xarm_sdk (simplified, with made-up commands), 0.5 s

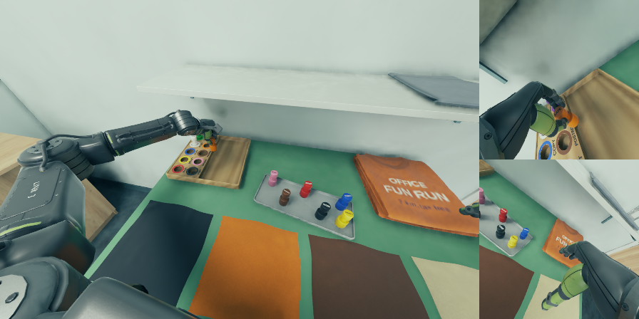R 343 -359 223, 0 0 -100, 100 0 0, 96, tips 15 -12 123, 21 106 124, 4 106 125, -13 107 122, -28 104 102. L 627 328 98, 26 1 -97, -96 -8 -26, 20, tips 15 -28 124, 23 -62 125, 6 -64 125, -10 -43 56, -22 -42 51. Base. Head 18 42. Camera 101 26 511, 71 23 -67, 31 -95 0
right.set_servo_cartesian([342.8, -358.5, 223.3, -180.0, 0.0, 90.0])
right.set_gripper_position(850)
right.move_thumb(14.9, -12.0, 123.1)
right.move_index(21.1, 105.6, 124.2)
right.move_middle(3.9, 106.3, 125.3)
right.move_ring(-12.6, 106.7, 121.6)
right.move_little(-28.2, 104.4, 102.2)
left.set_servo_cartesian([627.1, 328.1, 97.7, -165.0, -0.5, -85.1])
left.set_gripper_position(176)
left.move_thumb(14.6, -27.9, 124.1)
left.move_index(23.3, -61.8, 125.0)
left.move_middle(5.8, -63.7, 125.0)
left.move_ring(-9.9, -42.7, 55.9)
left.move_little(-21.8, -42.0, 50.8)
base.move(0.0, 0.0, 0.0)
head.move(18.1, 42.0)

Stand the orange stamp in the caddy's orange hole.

right.set_servo_cartesian([342.5, -358.6, 223.6, -179.9, -0.1, 90.0])
left.set_servo_cartesian([654.7, 375.2, 96.2, -165.6, -0.1, -80.5])
left.set_gripper_position(44)
left.move_thumb(15.5, -41.7, 120.2)
left.move_index(22.4, -56.4, 123.3)
left.move_middle(5.7, -57.0, 122.3)
left.move_ring(-10.1, -42.9, 55.8)
left.move_little(-21.5, -42.0, 50.7)
base.move(0.1, 0.0, 0.0)
